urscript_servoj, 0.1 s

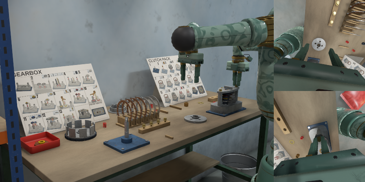R joints 75 40 -84 123 110 -112 30, 368 -135 142, -1 1 -100, -100 2 1, 12. L joints 86 64 -81 128 124 -114 9, 376 268 217, 1 0 -100, 100 -2 1, 67. Torso joints 357. Base. Camera -477 1364 466, 72 -65 -22, -67 -74 0
servoj([1.3126, 0.6936, -1.4659, 2.1404, 1.9135, -1.9537, 0.5180]) # right
rq_move(227) # right
servoj([1.4980, 1.1194, -1.4053, 2.2261, 2.1574, -1.9820, 0.1632]) # left
rq_move(99) # left
set_torso([0.357])
set_base([0.000, 0.000, 0.0000])

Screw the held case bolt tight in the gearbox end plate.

servoj([1.3680, 0.6975, -1.5319, 2.1361, 1.9019, -1.8890, 1.0088]) # right
rq_move(255) # right
servoj([1.4985, 1.1182, -1.4056, 2.2251, 2.1578, -1.9825, 0.1638]) # left
set_base([0.000, 0.000, -0.0002])
